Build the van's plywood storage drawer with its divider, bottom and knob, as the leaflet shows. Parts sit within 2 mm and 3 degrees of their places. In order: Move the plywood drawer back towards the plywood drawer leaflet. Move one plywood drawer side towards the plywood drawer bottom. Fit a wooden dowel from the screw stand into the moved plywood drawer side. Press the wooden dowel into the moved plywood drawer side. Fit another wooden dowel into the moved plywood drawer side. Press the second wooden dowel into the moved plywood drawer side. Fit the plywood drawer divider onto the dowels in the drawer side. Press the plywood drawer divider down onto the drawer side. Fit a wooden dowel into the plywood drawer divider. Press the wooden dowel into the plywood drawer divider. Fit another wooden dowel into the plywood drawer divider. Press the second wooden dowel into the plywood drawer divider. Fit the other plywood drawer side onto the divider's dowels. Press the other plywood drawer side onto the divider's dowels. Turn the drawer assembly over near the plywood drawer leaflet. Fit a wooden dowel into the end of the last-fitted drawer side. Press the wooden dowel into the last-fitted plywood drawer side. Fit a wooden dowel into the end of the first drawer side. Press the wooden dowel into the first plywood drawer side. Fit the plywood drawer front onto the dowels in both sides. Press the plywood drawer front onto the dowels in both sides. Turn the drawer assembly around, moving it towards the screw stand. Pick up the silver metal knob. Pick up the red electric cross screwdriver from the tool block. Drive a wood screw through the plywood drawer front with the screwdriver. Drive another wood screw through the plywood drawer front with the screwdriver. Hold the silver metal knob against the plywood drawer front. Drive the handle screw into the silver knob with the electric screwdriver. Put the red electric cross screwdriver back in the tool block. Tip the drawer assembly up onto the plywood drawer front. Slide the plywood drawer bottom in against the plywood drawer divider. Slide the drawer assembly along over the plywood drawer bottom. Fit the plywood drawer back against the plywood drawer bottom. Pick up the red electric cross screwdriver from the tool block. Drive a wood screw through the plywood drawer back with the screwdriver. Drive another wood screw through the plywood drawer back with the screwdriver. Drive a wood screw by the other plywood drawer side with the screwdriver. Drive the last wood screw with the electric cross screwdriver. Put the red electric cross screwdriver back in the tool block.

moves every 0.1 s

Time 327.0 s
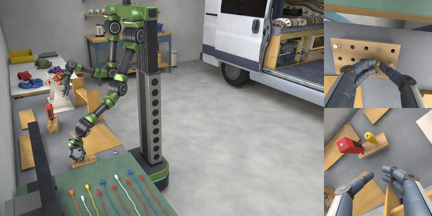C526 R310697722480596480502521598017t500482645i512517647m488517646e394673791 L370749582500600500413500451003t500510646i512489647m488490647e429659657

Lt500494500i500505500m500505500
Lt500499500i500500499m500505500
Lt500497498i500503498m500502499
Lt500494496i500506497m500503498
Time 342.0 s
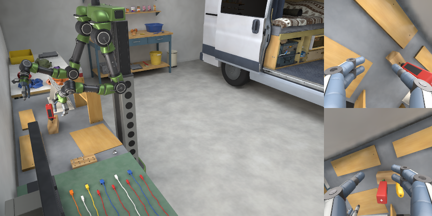C526 R252688688496598479475519595060t500461646i512538647m488538646e317665762 L319707664475597499413478545060t500540646i512463647m488462647e423671697

hold
hold
hold
hold
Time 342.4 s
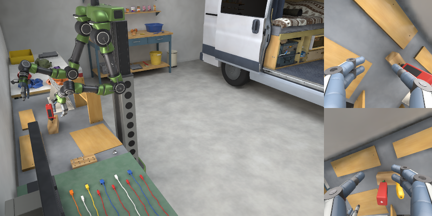C526 R250688687496598479475519595060t500461646i512538647m488538646e317665761 L318708664476597499413479545060t500540646i512463647m488462647e423671697

hold
hold
hold
hold
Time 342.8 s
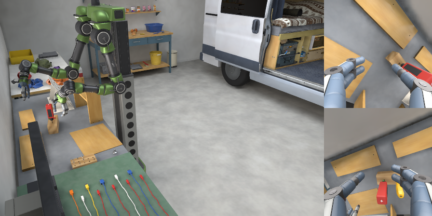C526 R251688688496598479475519595060t500461646i512538647m488538646e317665761 L319708664475597499413478545060t500540646i512463647m488462647e423671697

hold
R501504501e500505500 L501504501e500505500
R502512501e500513500 L501512501e500513500
R502521501e500521500 L502521501e500521500
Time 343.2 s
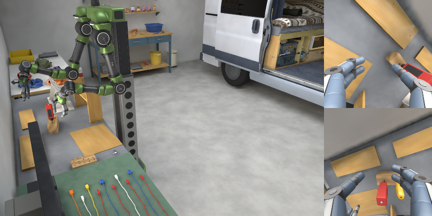C526 R251690688496598479475519595060t500461646i512538647m488538646e317667761 L318710664475597499413479545060t500540646i512463647m488462647e423672697

R501528500e500525500 L501529501e500525500
R500531500e500526500 L501531500e500526500
R500529501e500526500 L500529500e500526500
R501526501e500526500 L501526500e499526500
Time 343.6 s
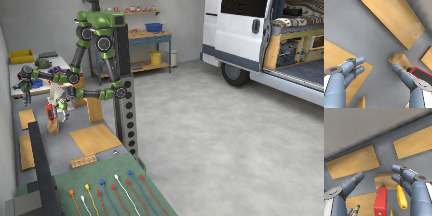C526 R251699688496598479475519595060t500461646i512538647m488538646e317676762 L318719664475597499413479545060t500540646i512463647m488462647e423681697

R501524501e500526500 L501524501e499526500
R501523501e499525499 L501524501e499526499
R501520500e498524499 L501521501e499526499
R501513500e498519498 L501513500e498521499
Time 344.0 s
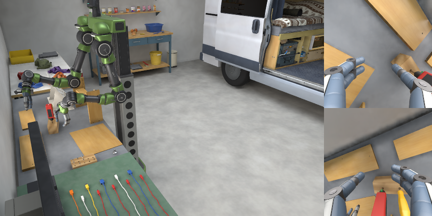C526 R251709688496598479475519595060t500461646i512538647m488538646e317685762 L319729664475597499413479545060t500540646i512463647m488462647e423690697

hold
hold
L500500501
R501500501
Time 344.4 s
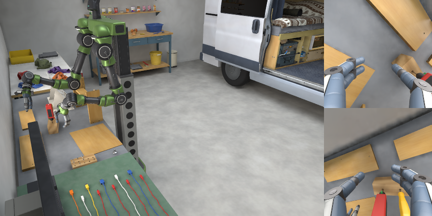C526 R251710687496598479475519595060t500461646i512538647m488538646e317687761 L319730664475597499413479545060t500540646i512463647m488462647e423693697

hold
hold
R501505498500499500500 L501502497496502500500
R501512493500497499500 L501505493491505500500
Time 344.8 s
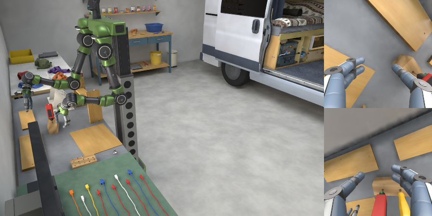C526 R251712687496598479474519595060t500461646i512538647m488538646e317687761 L318731663475597497414480547060t500540646i512463647m488462647e423693697

R502524486499494498500 L500508485483510500500
R502534480499492497500 L497510478477514500500
R503545474498490496500 L494511471472517500500
R503551470498488495500 L491510467471518500500
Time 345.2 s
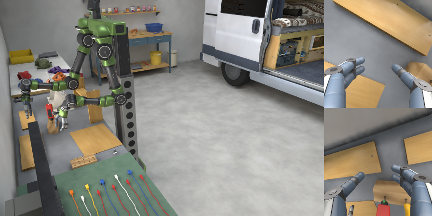C526 R252724679503598478465522591060t500461646i512538647m488538646e314686758 L317734654473593474423495564060t500540646i512463647m488462647e422694696

R503551470498488495500 L489507465471520499500
R503546473498489495500 L488505465471520498500
R503537479499491497500 L486503466471521497500
R503527485499494498500 L485501468472522496500
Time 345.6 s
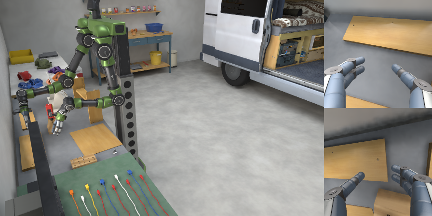C526 R252740670511597478455525586060t500461646i512538647m488538646e307680751 L312736641466580451442523578060t500540646i512463647m488462647e419694695

R502516491499496499500 L484499469473523495500
L483498470474523494500
R501502500 L482498471475524494500
L482498473475524493500
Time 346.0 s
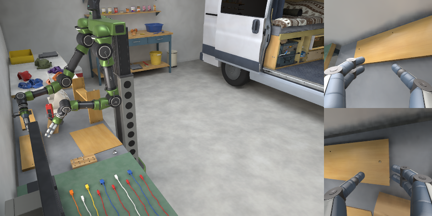C526 R253743668512597477453526584060t500461646i512538647m488538646e305677748 L305735630455566439468551580060t500540646i512463647m488462647e413695692

L481498475476525492500
L481498476477526492500
L481499478478526491500
L482499479479526490500
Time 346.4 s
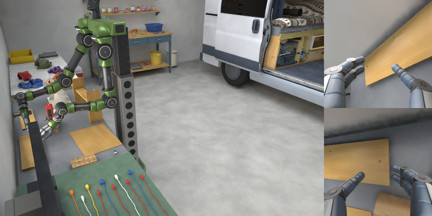C526 R253743668512597477453526584060t500461646i512538647m488538646e305677748 L298735621442553439498574567060t500540646i512463647m488462647e406696689

L482500481480527489500
L483500483481527488500
L484502484482528488500
L485503485482528487500
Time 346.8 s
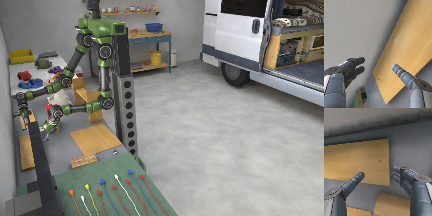C526 R253743668512597477453526584060t500461646i512538647m488538646e305677748 L292735615430550449528585544060t500540646i512463647m488462647e399696684

L487504485483528486500
L488505486485528486500
L491506486486529485500
L493507486487529485500
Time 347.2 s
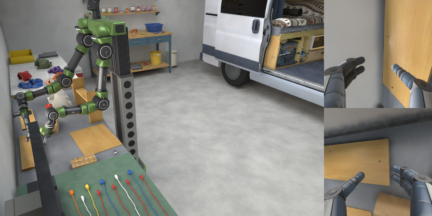C526 R253743668512597477453526584060t500461646i512538647m488538646e305677748 L287738610424554465554583513060t500540646i512463647m488462647e392695679

L496508486488529484500
L498508486489529483500
L500508486490529482500
L503508485491529482500
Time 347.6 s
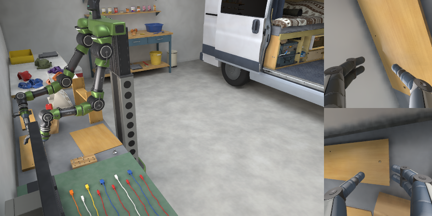C526 R253743668512597477453526584060t500461646i512538647m488538646e305677748 L287741605427567485568570481060t500540646i512463647m488462647e384693672

L506507483492529482500
L509506482493529481500
L511505481495529481500
L513504480496529480500
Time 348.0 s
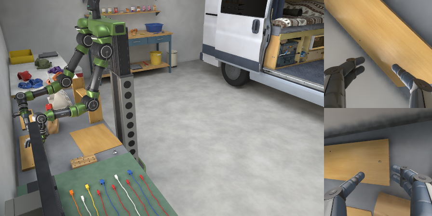C526 R253743668512597477453526584060t500461646i512538647m488538646e305677748 L289744600439579501570554454060t500540646i512463647m488462647e377689664

L515503478497529480500
L518501475497529479500
L518498472498528479500
L518496469500527480500
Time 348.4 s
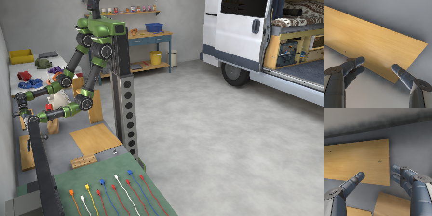C526 R253743668512597477453526584060t500461646i512538647m488538646e305677748 L296745590467593517559534426060t500540646i512463647m488462647e368683654

L515495471500523483500
L511495476500518486500
L507496485500511491500
L504497493500505495500
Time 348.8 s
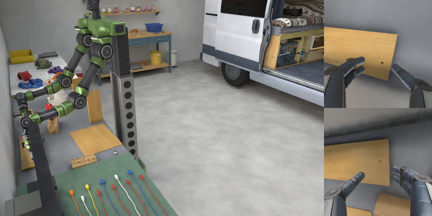C526 R253743668512597477453526584060t500461646i512538647m488538646e305677749 L300744582486596523547527416060t500540646i512463647m488462647e361676645

L502498498500502498500
hold
hold
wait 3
L500498502
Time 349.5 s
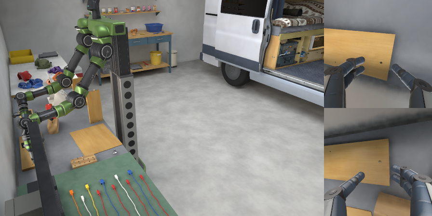C526 R253743668512597477453526584060t500461646i512538647m488538646e305677749 L300744581488597523547526415060t500540646i512463647m488462647e360675644

R500499502
hold
hold
hold
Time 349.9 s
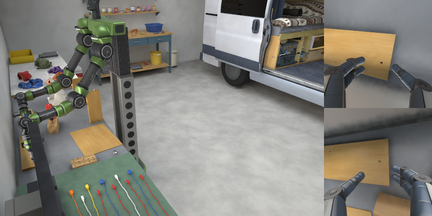C526 R253743669512597477453526584060t500461646i512538647m488538646e305677749 L300744582488597523547526415060t500540646i512463647m488462647e360675644

R501509500 L501508500
R502518499500501500500 L501517499
R502523499 L501522499
R501521500 L501521499
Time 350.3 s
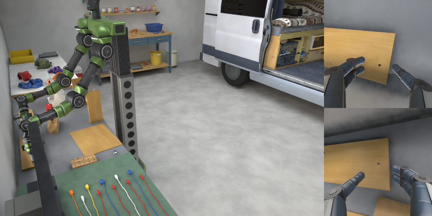C526 R253749668512597477454526585060t500461646i512538647m488538646e304676747 L300750581488597523547526415060t500540646i512463647m488462647e360673643

R501519501 L501519500
R501517501 L500517501
R502512498 L499512505
R504507495 L497506508
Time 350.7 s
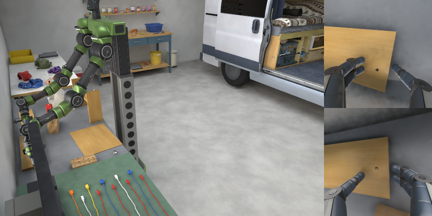C526 R253755667512597477454526585060t500461646i512538647m488538646e301674745 L300755581488597523547526415060t500540646i512463647m488462647e358671642

R506502493 L496501510
R506499492 L496499511
R506498491 L496499512t500499499
R506499491 L495500512t500496499
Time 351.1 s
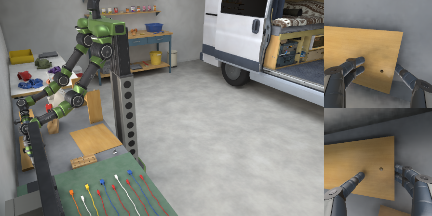C526 R254756665512597478454525585066t500461646i512544647m488544646e301672744 L299755584488597522547525415067t500546645i512463647m488462647e358673644

R506499493i500494500m500494500 L496500510t500493499
Ri500491500m500491500 Lt500488500
Ri500488500m500488500 Lt500485500
R504500497i500485499m500485500 Lt500482500
Ri500483499m500483500 Lt500480500
Ri500482499m500482500 Lt500478499
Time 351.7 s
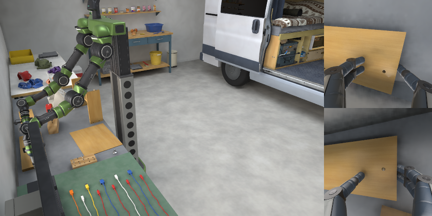C526 R255756664511597479454524586068t500461646i512547646m488547646e301672743 L298755585488597522547525415069t500549645i512463647m488462647e358673644

Ri500480499m500480500 Lt500476499
Ri500479499m500479499 Lt500475499
Ri500478498m500477499 Lt500473498
Ri500476498m500476498 Lt500472497
Ri500475498m500475498 Lt500471497
Ri500474497m500474497 Lt500470496
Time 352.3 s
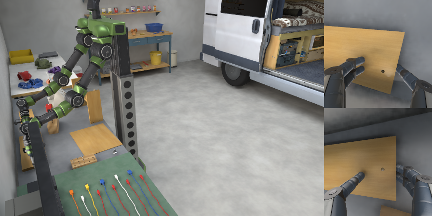C526 R255756664511597479454524586066t500461646i512544647m488545647e301672743 L298755584488597521547524415067t500546646i512463647m488462647e358673644

Ri500474497m500473497 Lt500469496
Ri500473496m500473497 Lt500468495
R506498495i500473496m500472496 Lt500467495
R506496495i500472496m500472496 L497497509t500466494
R506492495i500472495m500471495 L497494509t500465494
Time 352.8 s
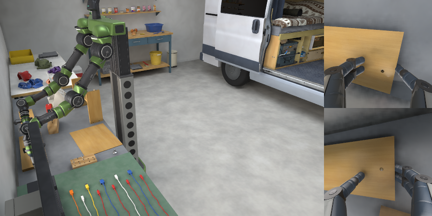C526 R254756664511597479454524586064t500461646i512542647m488542647e301672743 L299755584488597521547524415066t500546646i512463647m488462647e358673644

R506488495i500471495m500471495 L496490509t500465493
R506483495m500470495 L496486509t500465493
R506479494i500471494m500470494 L496482510t500465492
R506479494i500470494m500470494 L496482510t500465492
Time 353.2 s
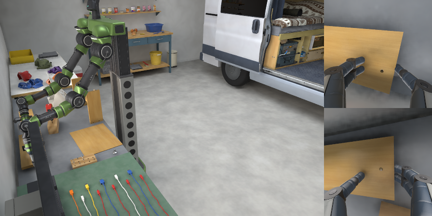C526 R254751665511597479454524586063t500461646i512541647m488541647e303674745 L299750584488597521547524415064t500544646i512463647m488462647e359674645

R507484494m500469494 L496487510t500465492
R506489493i500470493m500469493 Lt500465492
Ri500469493 L496498510502501501500
Rm500468493 L495499510
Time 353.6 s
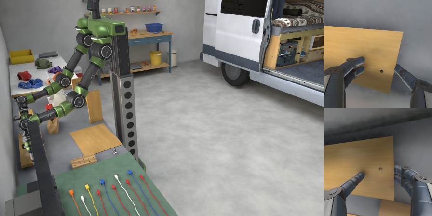C526 R254749665511597479454524586062t500461646i512540647m488540647e304676746 L299748583488597521547524415064t500544646i512463647m488462647e360675646

Ri500469493m500468493 L495499511
Ri500469493m500468492
hold
Ri500468493m500468492
Ri500468492m500468492
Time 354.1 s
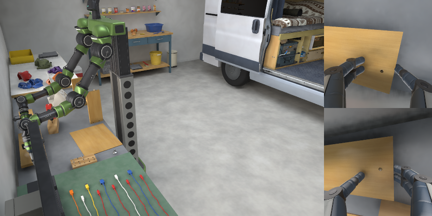C526 R254749665511597479454524586061t500461646i512540647m488540647e304675746 L299748583488597521547524415064t500544646i512463647m488462647e360675646

R507493491m500468492 L496496509
R510485486m500467492 L499488505
R512475481498499499500 L502479501
R514466476 L505471496502500502500
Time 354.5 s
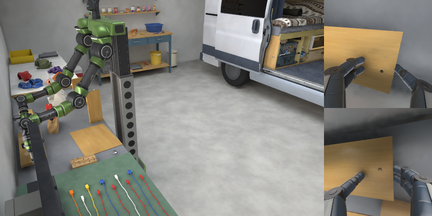C526 R255747664511597479454524586061t500461646i512539646m488539646e305676745 L300746582489597521547524415064t500544646i512463647m488462647e360675645

R516460472498498499500 L507464493502499502500
R518454469497498499500i500469492 L509458489
R519449466497498499500 L510453487502499501500
R519445465497498500500 L511450486
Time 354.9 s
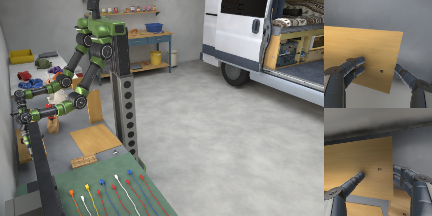C526 R258733656512597479453524585060t500461646i512538646m488538646e307675742 L305732575487597520548524416064t500544646i512463647m488462647e362674642

R520444464497497500500 L511448485502499501500
R520443464i500469493 L512448485
R521444464 L512448485501499502500
R520443464497498499500 L512448485
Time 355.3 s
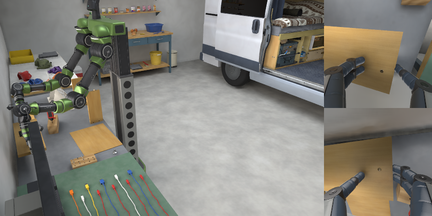C526 R263715646511597479451524584059t500461646i512537646m488538646e307672736 L311714566487597520550524417064t500544646i512463647m488462647e363671636

R521444464497497499500 L511448485
R521443464 L511447484502500501500
R521444464i500470493 L511448485502499501500
R521446465498498500500 L511450486
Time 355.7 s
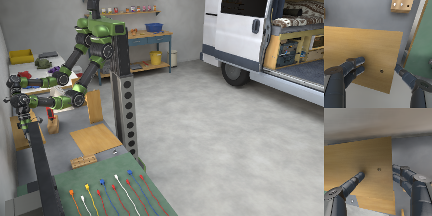C526 R267697636512597479450524583059t500461646i512537646m488538646e305665729 L317696556486597519551523418064t500544646i512463647m488462647e363664629

R520449468 L509454488502500502500
R520455471497497499500i500471493 L507459491502500502500
R518461475 L505465494
R516468479497498499500i500471494 L503471497
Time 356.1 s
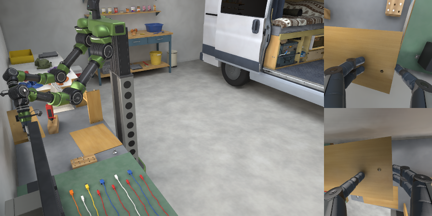C526 R271683627511597479448524582059t500461646i512537646m488538646e304657721 L322682549485597518553524418064t500544646i512463647m488462647e363657622

R514474483 L500479501
R512483487m500469492 L497487505
L495493508
L494497510502501501500
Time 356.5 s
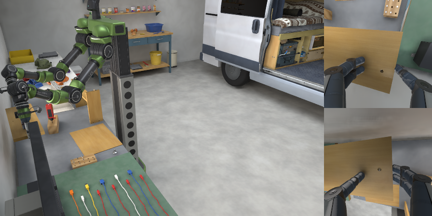C526 R272677624511597479448524582059t500461646i512538647m488538646e304654719 L324676546485597518553524418064t500544646i512463647m488462647e363654619

Ri500471493
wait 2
Ri500472493
Rm500470492 B497497500
R509495494 B493492500
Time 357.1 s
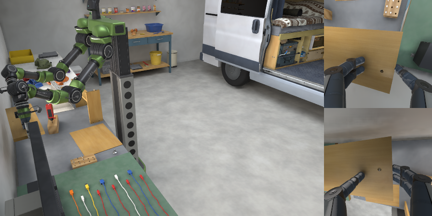C526 R272677625511597479448524582059t500461646i512538647m488538646e304654719 L324677547485597519553524419064t500544646i512463647m488462647e363654619

B489487500
B485482500
B481478500
B478474500
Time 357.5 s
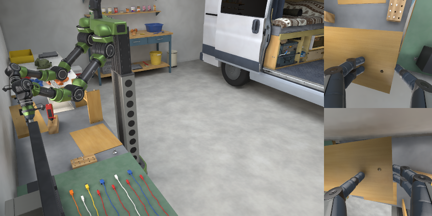C526 R274677634511597479447524582059t500461646i512538647m488538646e306654729 L326676556485597518553524419064t500544646i512463647m488462647e365654629

B475470499
Ri500473493 B471466499
B468462500
B465459500
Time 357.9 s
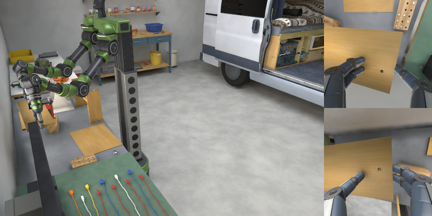C526 R278677653511597479448524582059t500461646i512538647m488538646e310654748 L329677575485597519553524418064t500544646i512463647m488462647e369654648

B463456499
Ri500473494 B460454499
B459451500
B457449500
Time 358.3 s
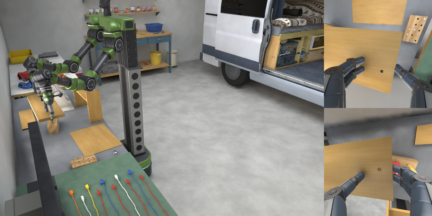C526 R283677680511597479448524582059t500461646i512538647m488538646e315654774 L334676602485597518553524418064t500544646i512463647m488462647e374654674

B455447499
Ri500474494 B454446499
B454445500
B453445500
